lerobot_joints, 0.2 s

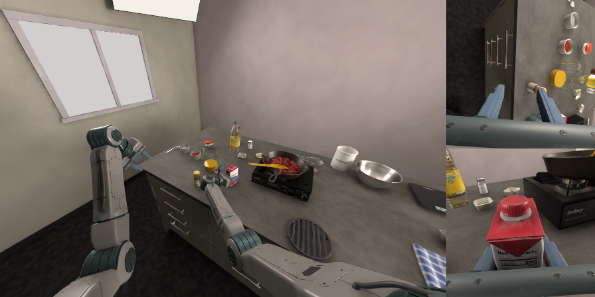R joints 41 -9 48 -79 -71 -96, 800 -313 58, 42 -86 -29, -90 -44 1, 55. L joints 53 -6 86 12 -109 -130, 757 134 283, 46 -28 -84, 51 -69 51, 50. Torso joints 811. Camera 142 -28 670, 82 -27 -51, -31 -95 0
{"right_j1.pos": 41.3, "right_j2.pos": -9.2, "right_j3.pos": 48.1, "right_j4.pos": -78.9, "right_j5.pos": -71.0, "right_j6.pos": -95.9, "right_grip.pos": 50, "left_j1.pos": 52.5, "left_j2.pos": -6.0, "left_j3.pos": 86.5, "left_j4.pos": 11.6, "left_j5.pos": -109.3, "left_j6.pos": -129.6, "left_grip.pos": 46, "t1.pos": 810.7}

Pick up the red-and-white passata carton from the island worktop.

{"right_j1.pos": 41.4, "right_j2.pos": -9.2, "right_j3.pos": 47.8, "right_j4.pos": -79.0, "right_j5.pos": -71.1, "right_j6.pos": -95.8, "right_grip.pos": 45, "left_j1.pos": 52.5, "left_j2.pos": -6.0, "left_j3.pos": 86.5, "left_j4.pos": 11.6, "left_j5.pos": -109.3, "left_j6.pos": -129.6, "left_grip.pos": 46, "t1.pos": 810.7}
